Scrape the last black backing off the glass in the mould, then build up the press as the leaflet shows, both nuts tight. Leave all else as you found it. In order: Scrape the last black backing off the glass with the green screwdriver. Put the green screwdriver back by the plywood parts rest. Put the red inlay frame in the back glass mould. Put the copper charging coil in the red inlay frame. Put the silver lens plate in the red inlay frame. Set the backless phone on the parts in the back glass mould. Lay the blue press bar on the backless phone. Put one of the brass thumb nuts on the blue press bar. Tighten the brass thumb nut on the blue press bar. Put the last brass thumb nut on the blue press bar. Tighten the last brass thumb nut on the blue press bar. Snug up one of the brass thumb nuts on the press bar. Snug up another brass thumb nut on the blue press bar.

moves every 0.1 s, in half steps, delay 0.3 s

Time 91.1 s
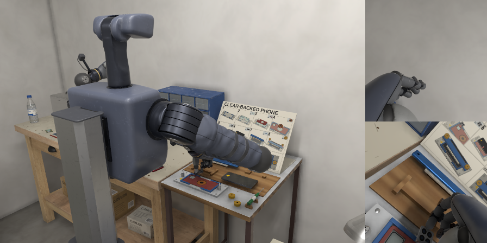C519 R509667558499600500558500581011t518528607i518564608m506545567r490542559l478541553e555616482 L424544616597483515518514403096t515512623i521394624m504394625r487393622l472396602e407632570

R494506500
hold
hold
R500500500502500502500
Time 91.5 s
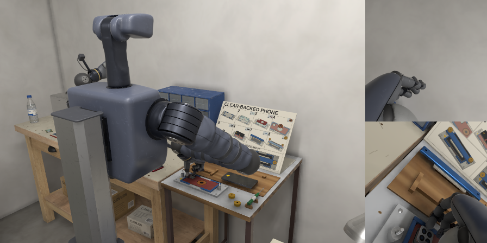C519 R503671558500600499562500579011t518528607i518564608m506545567r490542559l478541553e550619486 L424544616597483515518514403096t515512623i521394624m504394625r487393622l472396602e407632570

R500502498504500504500
R500504498504500504500
R500504498504500502500
R500504498504500502500
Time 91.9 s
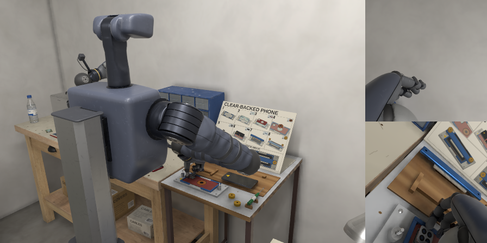C519 R503671558499600501562500579011t518528607i518564608m506545567r490542559l478541553e550619485 L424544616597483515518513402096t515512623i521394624m504394625r487393622l472396602e407632570

R500506498
hold
hold
hold
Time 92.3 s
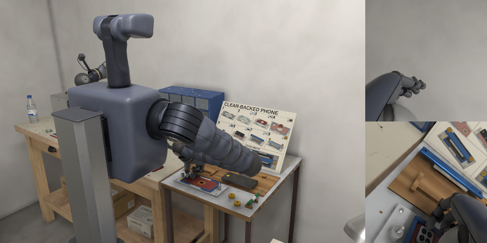C519 R503672558497600503562499579011t518528607i518564608m506545567r490542559l478541553e550620483 L424544616597483515518514402096t515512623i521394624m504394625r487393622l472396602e407632570

Rt499501499i500497499
Rt500500499i500499500
Rt500498500i500502500
Rt500497501i500503500
Rt500496500i500504500
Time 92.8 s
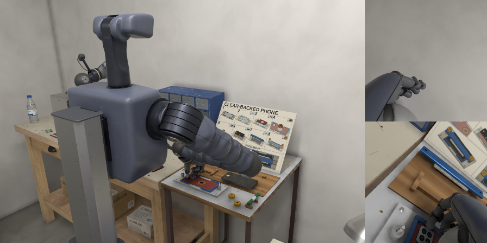C519 R503672558497600503562499579011t518528607i518564608m506545567r490542559l478541553e550620483 L424544616597483515518514403096t515512623i521394624m504394625r487393622l472396602e407632570

Rt500498500
Ri500503500
hold
R500494500i499502500
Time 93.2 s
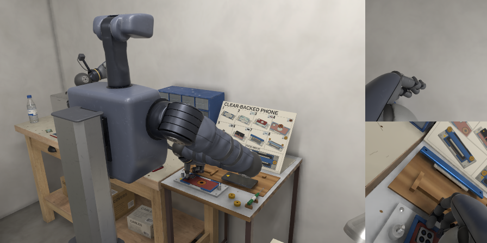C519 R503673557497600503562499579016t518525607i518567608m506545567r490542559l478541553e550620483 L424544616597483515518514403096t515512623i521394624m504394625r487393622l472396602e407632570

R500480500
R500472500m500499502r500500502l500500502
R500474500i500499500m500499505r500500503l501498503
R500482500m500499505r500500504
Rm500500504l501499503
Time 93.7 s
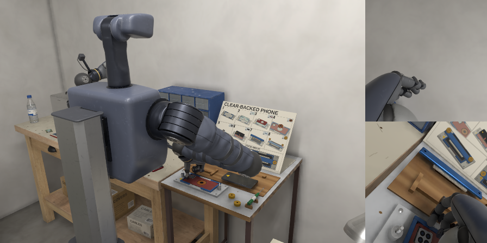C519 R503670558497600503562499579018t518525607i517569608m506545567r490542559l478541554e551619483 L424544616597483515518514402096t515512623i521394624m504394625r487393622l472396602e407632570

R500498500m500500503r500500502
Rr500500502l500500502
Rl500500502
R510504500r500500502
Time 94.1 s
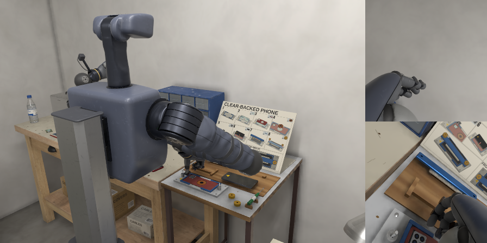C519 R503667558497600503562499579016t518525607i517568608m506543574r490541564l479539558e551618484 L424544616597483515518514403096t515512623i521394624m504394625r487393622l472396602e407632570

R526510501r500499501
R536516501r500499501
R538520501e519492481
R528520499e514494487
R512518500
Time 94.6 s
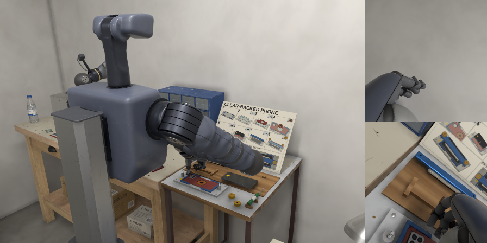C519 R507668558497600503562499579016t518525607i517568608m506543574r490541566l479539560e553617481 L424544616597483515518514402096t515512623i521394624m504394625r487393622l472396602e407632570

R500514502
R496508504
R494502504
R494500504t499501500
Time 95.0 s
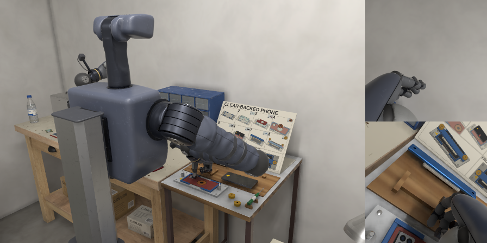C519 R511672558497600503562499579016t518525607i517568608m506543574r490540566l479539560e555617479 L425544616597483515518514403096t515512623i521394624m504394625r487393622l472396602e407632570

R494500504
R494500504
R494500504t500500499
hold
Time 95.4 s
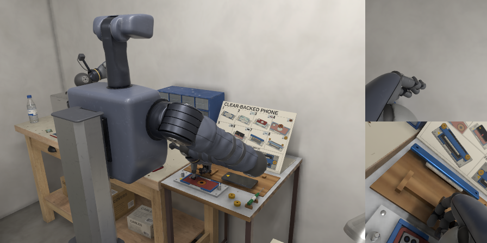C519 R510673559497600503562499579016t517525607i517568608m506543574r490540566l479539560e554618481 L424544616597483515518514403096t515512623i521394624m504394625r487393622l472396602e407632570

hold
hold
R500484500
R500468500
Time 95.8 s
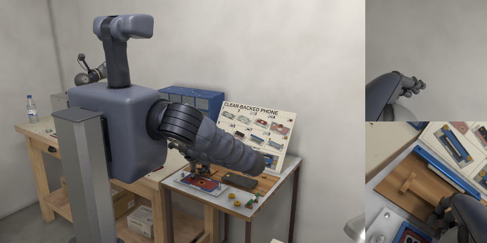C519 R509673560497600503562499579016t517525606i517568608m506543574r490540566l479539560e553618481 L424544616597483515518514403096t515512623i521394624m504394625r487393622l472396602e407632570

R500466500
R500474498
R500486498
hold
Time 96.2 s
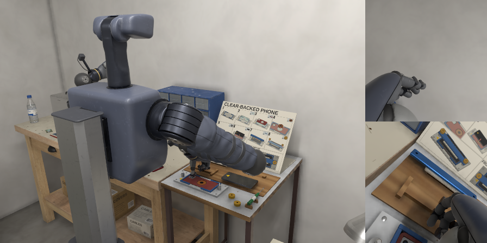C519 R509668560497600503562499579016t517525606i517568608m506543574r490540566l479539560e554617482 L424544616597483515518514403096t515512623i521394624m504394625r487393622l472396602e407632570

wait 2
Rt501498505i500504506m500500505
Rt501488514i500515515m499505523
Rt501475517i504528516m499528543
Rt499471512i506530508m500552542
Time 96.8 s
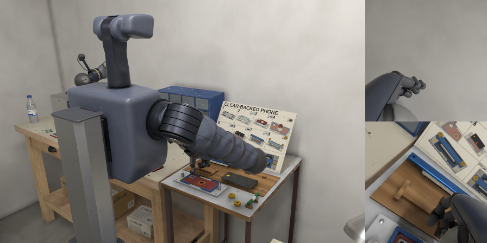C519 R509666559497600503562499579017t517525607i517570610m506543575r490540566l479539560e554616482 L424544616597483515518514402096t515512623i521394624m504394625r487393622l472396602e407632570

Rt500475503i505517501m501554524
R500498500t498487499i503506500m501532506
Rt498494498i502503499m501516500
hold
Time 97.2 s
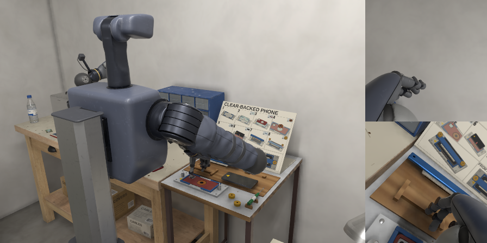C519 R509666559497600503562499579089t517493625i522603625m505591625r490540566l479539560e554616482 L424544616597483515518514403096t515512623i521394624m504394625r487393622l472396602e407632570

hold
hold
R516484495t500509502i500491502m500495500e516484493
R534466491e529472483
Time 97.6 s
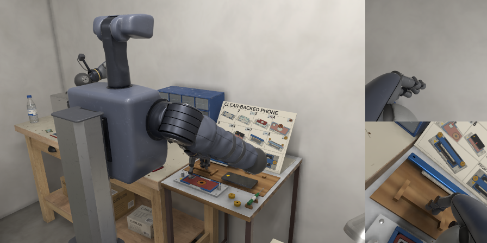C519 R509666559497600503562499579096t515488623i524606624m506606625r490540566l479539560e554616482 L424544616597483515518514403096t515512623i521394624m504394625r487393622l472396602e407632570

R557466482i500493501m500495500e539468464
R577476473498498500500m500495500
R587486471498498498500t499500500i500501500m500499500
R591496470t500504500i500499500m500498500r500500499l500500499
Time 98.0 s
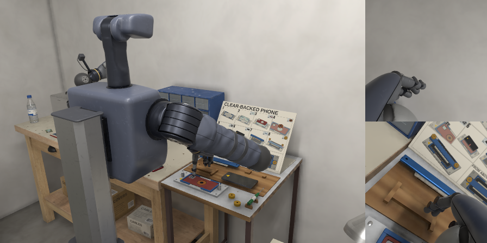C519 R516661557497600503562499579089t515496625i524597626m506602625r490540566l479539560e560611478 L424544616597483515518513402096t515512623i521394624m504394625r487393622l472396602e407632570

R591500470498498498500t500501500i500499500m500497500r500500501l501500500e533466435
R589500471496498498500t500503500i500498500r500500499l500500499e530464439
R587506473t500499500i500501500r500500501l500500501e522470443
R581514475498500498500i500501500
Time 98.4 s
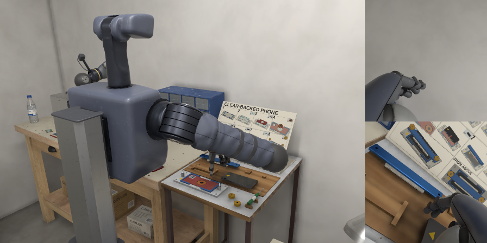C519 R536659551498600502561500580083t515499625i524596626m506598625r490540566l479539559e568604463 L424544616597483515518514402096t515512623i521394624m504394625r487393622l472396602e407632570

R559522480l501500500
R534524489
R516516495
hold
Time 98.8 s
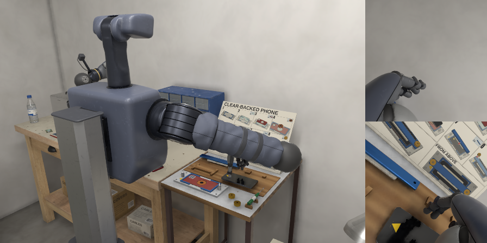C519 R553662546499600500560500580084t515498625i524597626m506596625r490540566l479539560e572600453 L425544616597483515518514403096t515512623i521394624m504394625r487393622l472396602e407632570

R500500500
hold
R500502500
R500512500
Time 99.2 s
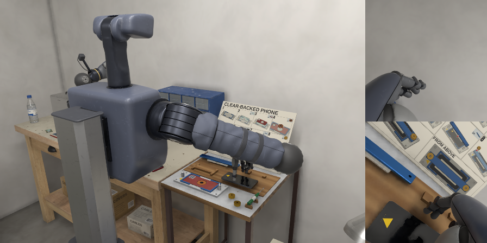C519 R555664545500600500560500580084t515498625i524597626m506596625r490540566l479539559e572600452 L424544616597483515518514403096t515512623i521394624m504394625r487393622l472396602e407632570

R498520498
R498522498
R498520500
hold
R500504500
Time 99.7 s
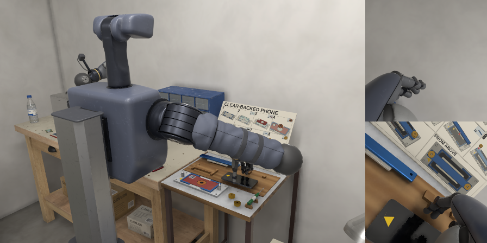C519 R555667545500600500560500580084t515498625i524597626m506596625r490540566l479539559e571602452 L424544616597483515518514403096t515512623i521394624m504394625r487393622l472396602e407632570

R502500500
hold
hold
hold
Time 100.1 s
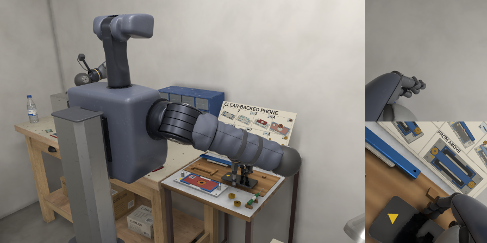C519 R555669545500600500560500580084t515498625i524597626m506596625r490540566l479539559e571602452 L424544616597483515518514403096t515512623i521394624m504394625r487393622l472396602e407632570

Rt500504500i500496500m500495500
hold
Ri500496500m500495500
Rt500503500i500496500m500495500
Rt500503500i500496500m500495500
Rt500503500i500496500m500495500
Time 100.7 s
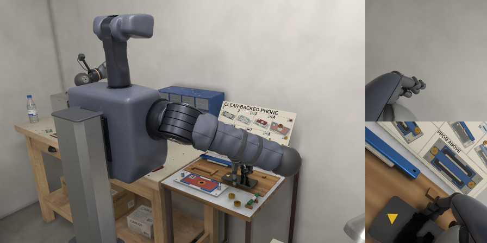C519 R555669545500600500560500580076t515501625i524593626m506592625r490540566l479539559e571602452 L424544616597483515518514403096t515512623i521394624m504394625r487393622l472396602e407632570

Rt500503500i500496500m501500500
Rt500498500i500496500m500501500
Rt500499500i500501500m500499500
Rt500506500i500498500m500496500r500500499
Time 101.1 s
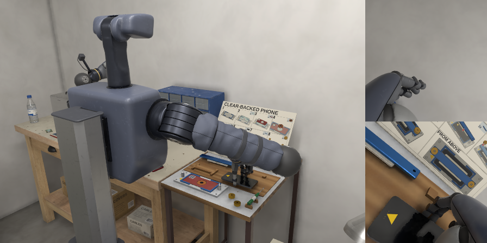C519 R555669545500600500560500580069t515504625i524588626m506588625r490540566l479539559e571602452 L424544616597483515518514403096t515512623i521394624m504394625r487393622l472396602e407632570

Rt500514500i500495500m500493499r500500497l500500497
Rt501518500i499492500m500491499
Ri499492500r500500497
Rt501517499i499491500m500490499r500500497l501501498
Rr500500497l501501498
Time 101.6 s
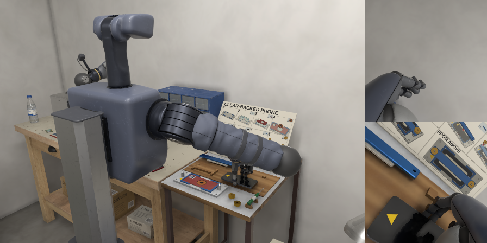C519 R555669545500600500560500580067t515505625i524587626m507587625r490540564l479539557e571602452 L424544616597483515518514403096t515512623i521394624m504394625r487393622l472396602e407632570

Rt500517499r500500497l501501498
Rr500500497l500500498
R494488500
R484468501r500501497l500500498
R464454501
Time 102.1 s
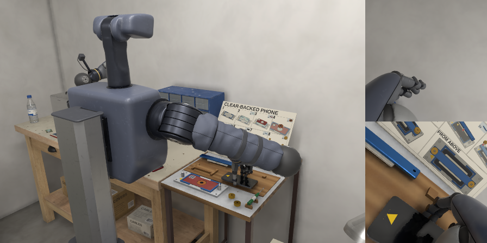C519 R555669545500600500560500580066t515505625i523586626m507586625r490540560l479540554e571602452 L424544616597483515518514403096t515512623i521394624m504394625r487393622l472396602e407632570

R438452500e501494524
R418464501r500501499l500501499e493506538
R408484504500502500500e486522547
R402496502e476534553
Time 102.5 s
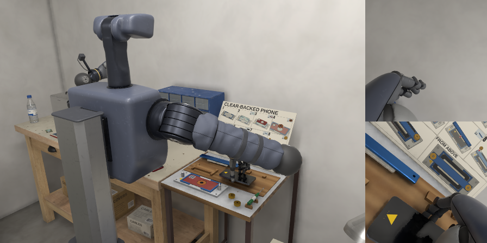C519 R549662545500600500560500580066t515505625i523586626m507586625r490541557l479540552e571601454 L425544616597483515518514403096t515512623i521394624m504394625r487393622l472396602e407632570

R402500502r499501499l500501499e470536557
R408510502e466536557
R416524501e460540552
R434536501e463538535
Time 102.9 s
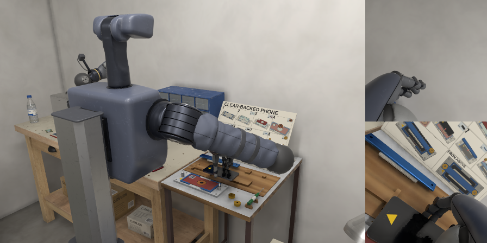C519 R529659545500600500561500579066t515505625i523586626m507586625r490542556l478541551e566607465 L424544616597483515518513402096t515512623i521394624m504394625r487393622l472396602e407632570

R462540499e475528517
R484530499e486516505
hold
hold
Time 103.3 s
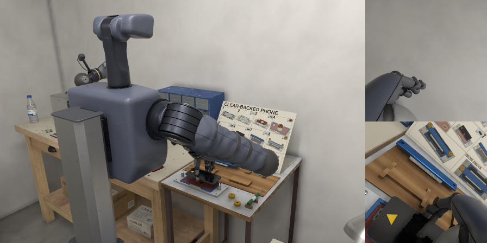C519 R512665546500600500561500579066t515505625i523586626m507586625r490542556l478542551e559615473 L424544616597483515518513403096t515512623i521394624m504394625r487393622l472396602e407632570

hold
hold
R500502500500502500500
R500506500
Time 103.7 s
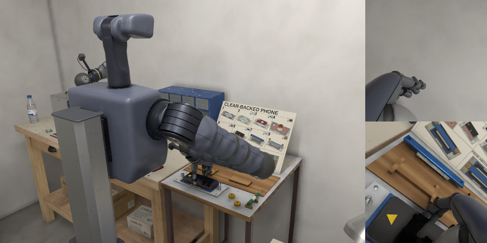C519 R511667545500600500561500579066t515505625i523586626m507586625r490542556l478542551e559616473 L425544616597483515518514403096t515512623i521394624m504394625r487393622l472396602e407632570

R500508500
R500508500
hold
hold
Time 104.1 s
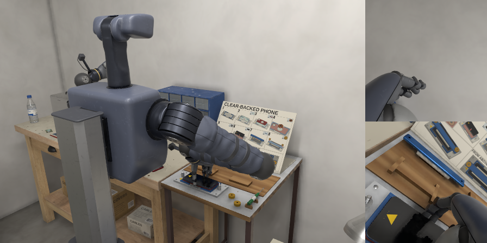C519 R512669545500600500562500579066t515505625i523586626m507586625r490542556l478542551e558617473 L424544616597483515518514402096t515512623i521394624m504394625r487393622l472396602e407632570

Rt501513500i500494500m499493499r500501500
Rt500504500i500498500m500498500r500501500
Rt500499500i500501500m500501500r500499500
Rt500498500i500502500m500502500r500499500
Rt500497500i500504500m500504500
Rt500497500i500504500m500504500
Rt500498500
Rt500500501
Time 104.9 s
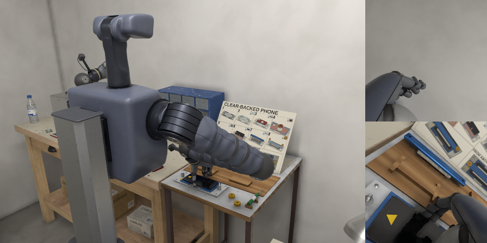C519 R511669545500600500562500579071t515502624i524588626m506588625r490542556l478542551e558617473 L424544616597483515518514403096t515512623i521394624m504394625r487393622l472396602e407632570

R500498500t500501500i500501500m500502500r500499502l500499501
R500484500i500502500m500502500r500499504l501498505
R500466500l500499504
R500462500t500499500r500499506l501499506
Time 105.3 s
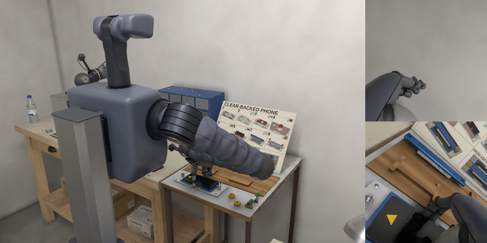C519 R512669546500600500562500579076t515500625i524592626m506592625r490541556l478542551e558617473 L424544616597483515518514403096t515512623i521394624m504394625r487393622l472396602e407632570

R500470500
R500482500r500500504l501499503
Rr500500502
Rr500500502l500500501
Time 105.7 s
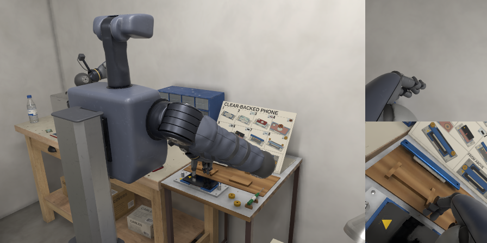C519 R512662546500600500562500579078t515500625i524593626m507593625r490540563l479540558e559615474 L424544616597483515518514403096t515512623i521394624m504394625r487393622l472396602e407632570

Rl500500501
R502500502t500503500i500497500m500496500
R513500520t500511500i500490500m500490500e502488510
R524498543t500503500i500499500m500498500e503484520
R537496567i500499500m500498500e501482528
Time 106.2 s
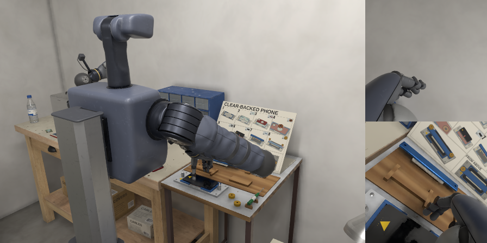C519 R512661546500600500562500579077t515501625i524592626m507592625r490540566l479539559e559615474 L424544616597483515518514403096t515512623i521394624m504394625r487393622l472396602e407632570

R545494582t500503500i500497500m500496500e497482532
R549494588t500503500i500497500m500495500e493480536
R549496586i500497500e491482538
R549494586t500499500i500501500e488482543
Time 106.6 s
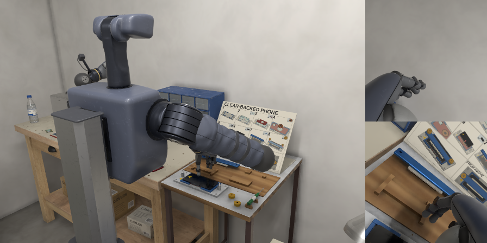C519 R519661559500600500562500579066t515505625i524587626m506586625r490540566l479539559e559611480 L424544616597483515518514403096t515512623i521394624m504394625r487393622l472396602e407632570

R549494586t500506500i500498500m500497500r500500499l500500499e484482545
R547500584t500502500m499500500r500500501l500499500e480484545
R545506580t500503500i500499500m500498500r500501500l501500500
R534514561t500509499i500495499m500496499r500501498l500500498
